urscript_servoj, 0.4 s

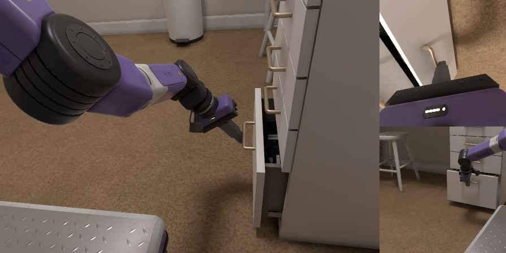R joints -79 -36 71 72 -3 -55 11, 636 -419 205, 18 -56 -81, 0 82 -57, 0. Torso joints 90. Camera 33 -432 731, 76 20 -62, 17 -98 -11
servoj([-1.3732, -0.6250, 1.2342, 1.2530, -0.0477, -0.9632, 0.1953])
rq_move(255)
set_torso([0.090])

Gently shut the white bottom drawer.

servoj([-1.4109, -0.6529, 1.2760, 1.1924, -0.0139, -0.9156, 0.1767])
rq_move(254)
